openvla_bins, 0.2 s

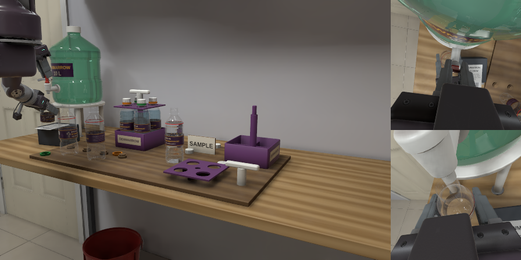R -647 -87 1379, 16 33 93, 96 18 -23, 60. L -635 -238 1336, 18 84 50, 88 9 -47, 17. Base. Camera 315, 0 -98 -20

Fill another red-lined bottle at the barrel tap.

131 127 132 128 127 128 156 128 128 128 128 128 129 40 128 128 128
